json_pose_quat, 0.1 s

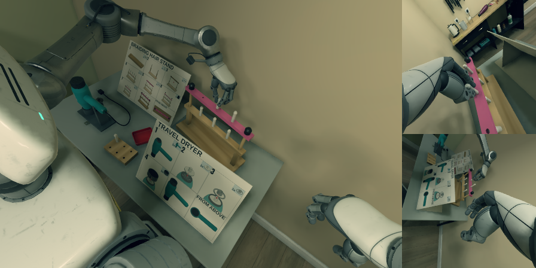R 363 -419 460, 22 -14 -96, 51 86 -1, 43, tips 14 21 134, 26 80 136, 7 80 135, -11 44 71. L 647 34 308, 0 -3 -100, -2 100 -3, 3, tips 16 -38 134, 26 -58 136, 7 -57 135, -11 -46 60. Base. Camera 102 -264 861, 52 34 -78, 66 -75 11
{"right": {"position": [0.363, -0.419, 0.460], "rotation": [0.127, 0.262, 0.956, -0.041], "gripper": 0.043, "thumb": [0.014, 0.021, 0.134], "index": [0.026, 0.080, 0.136], "middle": [0.007, 0.080, 0.135], "ring": [-0.011, 0.044, 0.071]}, "left": {"position": [0.647, 0.034, 0.308], "rotation": [0.001, 0.011, -1.000, 0.016], "gripper": 0.003, "thumb": [0.016, -0.038, 0.134], "index": [0.026, -0.058, 0.136], "middle": [0.007, -0.057, 0.135], "ring": [-0.011, -0.046, 0.060]}, "base": [0.000, 0.000, 0.000]}

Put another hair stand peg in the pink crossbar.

{"right": {"position": [0.364, -0.419, 0.460], "gripper": 0.044, "thumb": [0.014, 0.020, 0.134], "index": [0.025, 0.080, 0.136]}, "left": {"position": [0.648, 0.036, 0.302], "rotation": [0.008, 0.011, -1.000, 0.022], "gripper": 0.001, "thumb": [0.014, -0.046, 0.132], "index": [0.024, -0.051, 0.133], "middle": [0.007, -0.056, 0.134]}}
